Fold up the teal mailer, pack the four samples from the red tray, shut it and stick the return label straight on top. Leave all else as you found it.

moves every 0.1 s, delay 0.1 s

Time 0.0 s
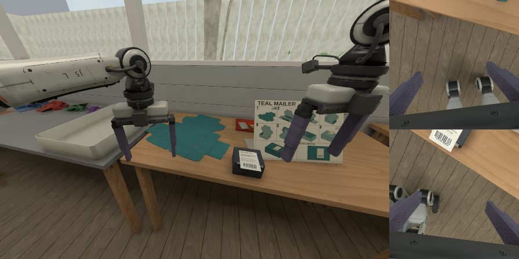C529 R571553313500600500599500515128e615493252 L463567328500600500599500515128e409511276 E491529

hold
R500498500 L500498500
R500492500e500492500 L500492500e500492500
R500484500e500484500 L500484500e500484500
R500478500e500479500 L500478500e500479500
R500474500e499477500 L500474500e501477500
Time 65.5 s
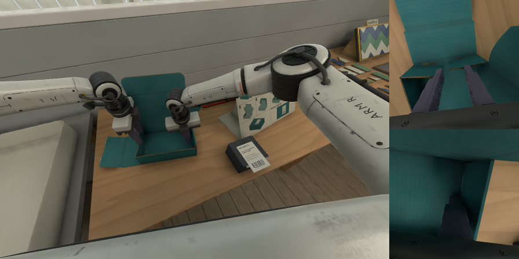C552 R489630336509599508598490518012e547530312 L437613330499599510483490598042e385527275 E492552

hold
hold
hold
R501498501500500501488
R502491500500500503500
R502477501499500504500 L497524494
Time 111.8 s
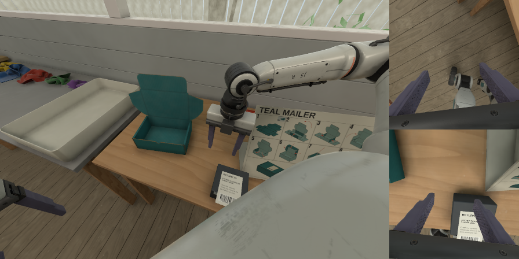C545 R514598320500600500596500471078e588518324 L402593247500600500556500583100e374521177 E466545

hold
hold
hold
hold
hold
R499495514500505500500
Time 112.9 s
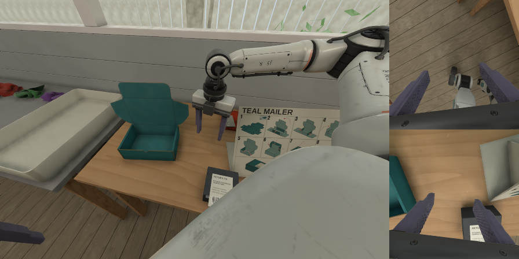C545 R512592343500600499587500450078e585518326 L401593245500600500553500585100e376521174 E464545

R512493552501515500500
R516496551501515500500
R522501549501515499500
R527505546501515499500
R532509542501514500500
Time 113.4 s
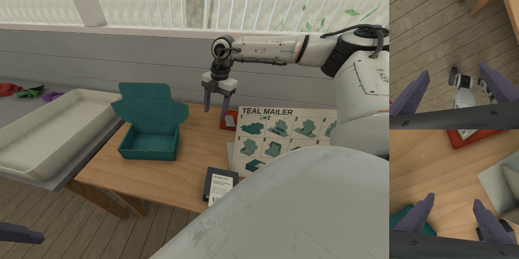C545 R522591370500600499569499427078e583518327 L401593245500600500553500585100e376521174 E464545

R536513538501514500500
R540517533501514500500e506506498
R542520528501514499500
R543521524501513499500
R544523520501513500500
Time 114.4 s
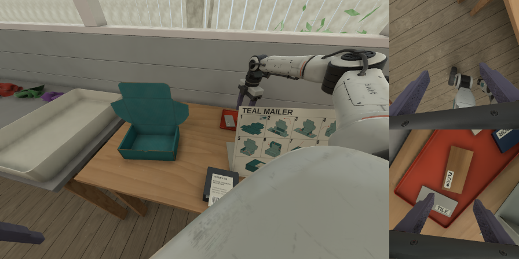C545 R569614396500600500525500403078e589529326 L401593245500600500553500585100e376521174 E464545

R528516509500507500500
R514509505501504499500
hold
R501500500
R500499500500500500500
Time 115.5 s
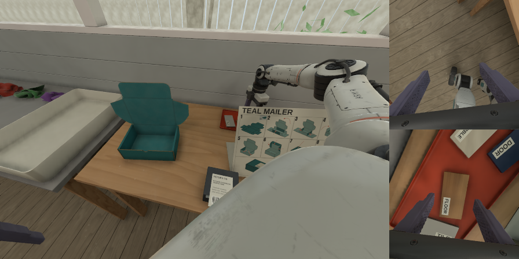C545 R577624399500600500518500402078e585534328 L401593245500600500553500585100e376521174 E464545

R500520500
R500514500
R500507500
hold
hold
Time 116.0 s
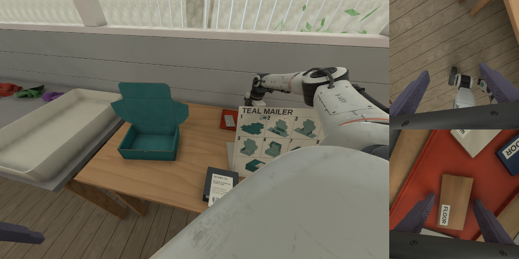C545 R577632399500600500519500402078e583538329 L401593245500600500553500585100e376521174 E464545

hold
hold
hold
R500499500
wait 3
R500500500500500500460
R500500500500500500460
R500500500500500500460
hold
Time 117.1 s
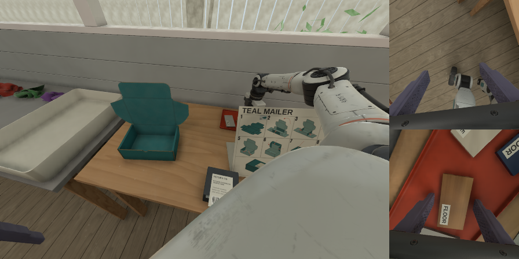C545 R577632399500600500519500402076e583538329 L401593245500600500553500585100e376521174 E464545

R500500500500500500460
R500500500500500500460
R500500500500500500490
R500500500500500500490
R500500500500500500490
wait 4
R498490500
R493479498
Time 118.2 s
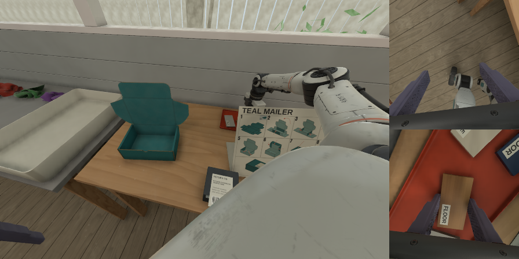C545 R576630399500600500519500402054e583537329 L401593245500600500553500585100e376521174 E464545

R478474494500501500500
R462475492500502500500
R453478491500502500500
R449482490499502500500
R448487490499502500500
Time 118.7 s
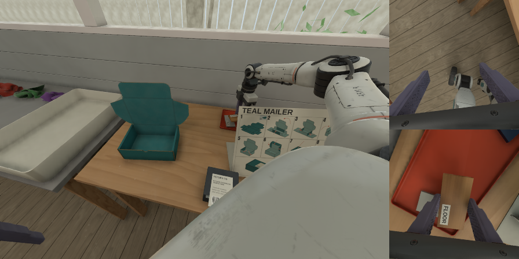C545 R553617394501600500516500401054e584530328 L401593245500600500553500585100e376521174 E464545

R447490489500502501500
R448493486500502501500e483492508
R448494484500502501500e481491508
R450495479500502500500e483492506
R452495474500502500500e485493505
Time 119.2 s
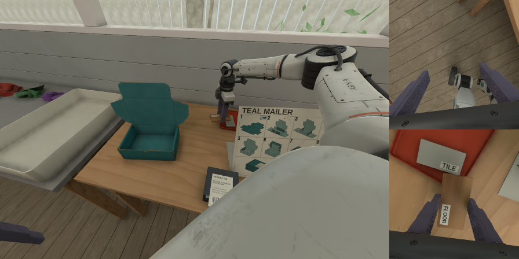C545 R528614386501600501512501401054e575525332 L401593245500600500553500585100e376521174 E464545

R456493469499502501500e489493503
R460491465499502501500e493492501
R464490461500502500500e493491501
R467488458500502500500
R470485457499502501500
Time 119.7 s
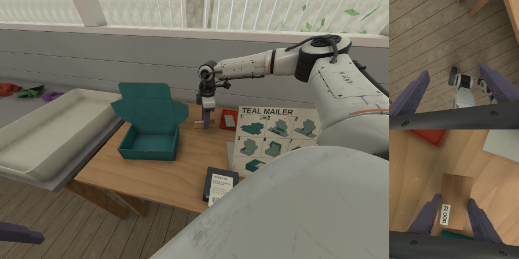C545 R505608364500600501508501400054e570521333 L401593245500600500553500585100e376521174 E464545

R471484457499503501500
R470484458499503500500
R467484460499502500500e478485502
R463486466499502500500
R459489474499502500500
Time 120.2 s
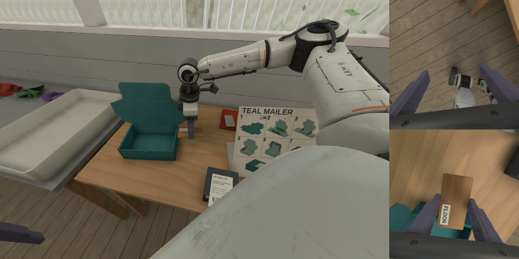C545 R489600345500600501504501400054e561514334 L401593245500600500553500585100e376521174 E464545

R455495484499502500500
R451500494500502501500
R449505504500502501500
R449509512500503501500
R450513518501503501500
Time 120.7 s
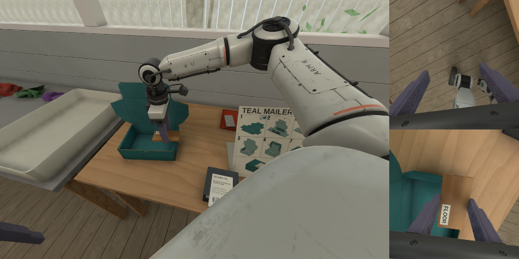C545 R462601343501600499499499400054e534516334 L401593245500600500553500585100e376521174 E464545

R453515521501502501500
R462513521501502501500
R472510518
R485506511
hold
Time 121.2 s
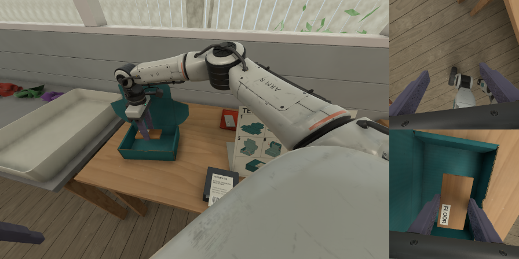C545 R444607351500600500496500400054e514525328 L401593245500600500553500585100e376521174 E464545

R500500502
hold
R500502501
R500512501
R501524500
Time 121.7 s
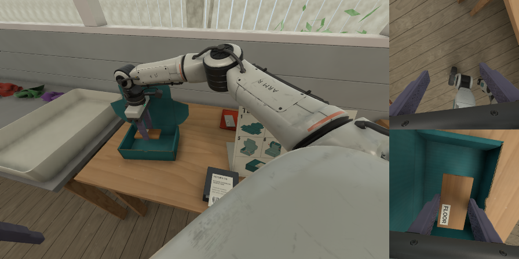C545 R444611352500600500496500400054e513526328 L401593245500600500553500585100e376521174 E464545

R501534500
R500540500
R499538500
R500530501
R500521501
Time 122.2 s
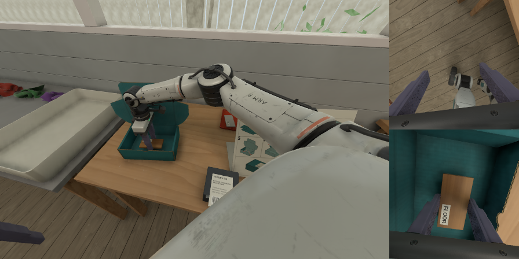C545 R444628352500600500496500400054e511537327 L401593245500600500553500585100e376521174 E464545

R500514500
R500507500
hold
hold
R500500500500500500516
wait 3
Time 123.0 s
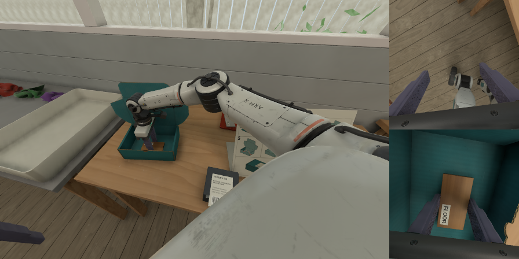C545 R444632352500600500496500400054e510540326 L401593245500600500553500585100e376521174 E464545

hold
hold
R500498500
R500487500e501487501
R500473500e503479503
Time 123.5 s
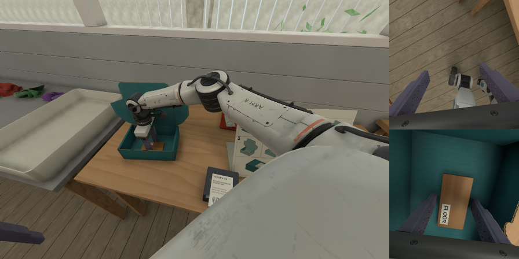C545 R444630352500600500496500400070e510538327 L401594245500600500553500585100e376521174 E464545

R500460500e506476504
R501454499
R503460498500501500500
R508471495499504500500
R520480489499508499500
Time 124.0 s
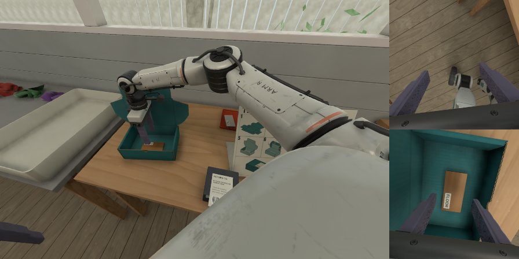C545 R445609351499600500494500400070e516524329 L401593245500600500553500585100e376521174 E464545

R533483484500512499500
R542482483500516500500
R547481485499518500500
R549481491499518500500
R550483499499517499500
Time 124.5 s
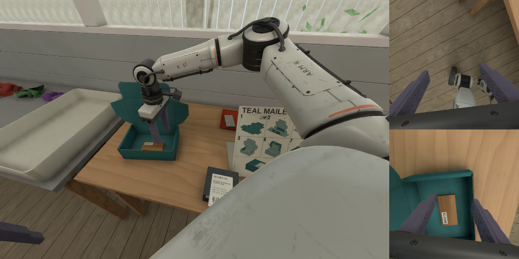C545 R468599343499600501465500406070e541513334 L401593245500600500553500585100e376521174 E464545

R550485509499517499500e547488498
R550488517499518499500
R548493525499518499500
R545498531500518499500
R542502533500518499500
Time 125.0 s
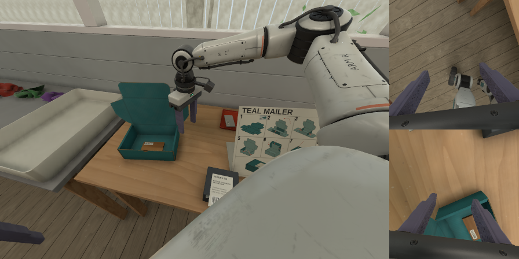C545 R496594355500600500434500425070e565512332 L401593245500600500553500585100e376521174 E464545

R541504535500517499500
R540508536500517500500
R540511535500517500500
R540513534500517499500
R540515534501518499500
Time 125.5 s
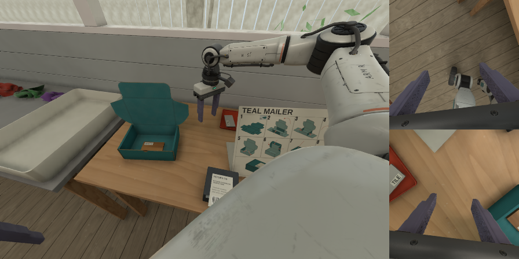C545 R516598373500600499415499448070e576518330 L401593245500600500553500585100e376521174 E464545

R539517534501518500500
R539519532500517500500
R539520532500517500500
R538521531501517499500
R538522530501517499500
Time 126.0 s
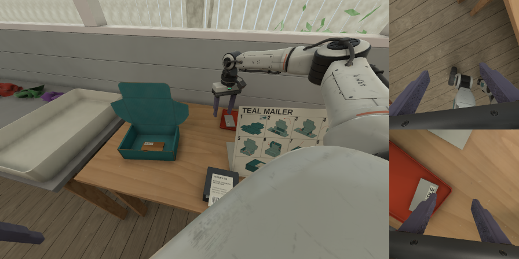C545 R538609390500600499402500479070e579524330 L401593245500600500553500585100e376521174 E464545

R536522530501517500500
R531519526501514500500
R523515520501511499500
R512508511
hold
